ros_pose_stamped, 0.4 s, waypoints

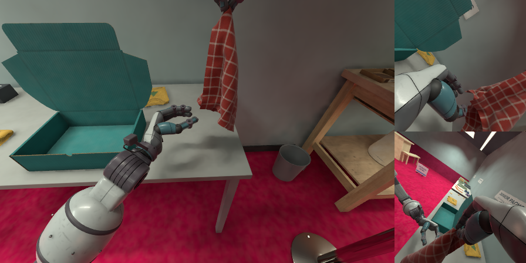R 703 -122 472, 3 25 -97, 9 96 25, 0, tips 20 53 151, 29 69 154, 5 67 153. L 671 -18 180, 34 -94 3, -94 -34 -1, 32, tips 21 -32 153, 30 -84 154, 6 -84 154. Base. Head -5 42. Camera 248 -7 490, 74 -7 -67, -9 -100 0
right_pose: {position: {x: 0.7027, y: -0.1218, z: 0.4718}, orientation: {x: 0.049, y: 0.991, z: 0.128, w: 0.007}}
right_gripper: {position: 0.0000}
right_thumb: {thumb_x: 0.0197, thumb_y: 0.0535, thumb_z: 0.1512}
right_index: {index_x: 0.0291, index_y: 0.0686, index_z: 0.1540}
right_middle: {middle_x: 0.0051, middle_y: 0.0675, middle_z: 0.1531}
left_pose: {position: {x: 0.6709, y: -0.0183, z: 0.1798}, orientation: {x: 0.568, y: -0.401, z: 0.590, w: 0.410}}
left_gripper: {position: 0.0316}
left_thumb: {thumb_x: 0.0213, thumb_y: -0.0323, thumb_z: 0.1527}
left_index: {index_x: 0.0298, index_y: -0.0842, index_z: 0.1543}
left_middle: {middle_x: 0.0059, middle_y: -0.0844, middle_z: 0.1542}
base: {forward: 0.0000, left: 0.0000, turn_left: 0.000}
head: {pan: -0.089, tilt: 0.734}

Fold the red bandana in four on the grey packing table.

right_pose: {position: {x: 0.7026, y: -0.1219, z: 0.4720}, orientation: {x: 0.049, y: 0.991, z: 0.128, w: 0.007}}
right_thumb: {thumb_x: 0.0250, thumb_y: 0.0750, thumb_z: 0.1422}
right_index: {index_x: 0.0288, index_y: 0.0514, index_z: 0.1469}
right_middle: {middle_x: 0.0059, middle_y: 0.0611, middle_z: 0.1502}
left_pose: {position: {x: 0.6685, y: -0.0340, z: 0.1797}, orientation: {x: 0.569, y: -0.401, z: 0.590, w: 0.409}}
left_gripper: {position: 0.0314}
left_thumb: {thumb_x: 0.0215, thumb_y: -0.0321, thumb_z: 0.1527}
left_index: {index_x: 0.0298, index_y: -0.0834, index_z: 0.1542}
left_middle: {middle_x: 0.0058, middle_y: -0.0843, middle_z: 0.1542}
base: {forward: -0.0004, left: 0.0000, turn_left: 0.000}
head: {pan: -0.090, tilt: 0.732}
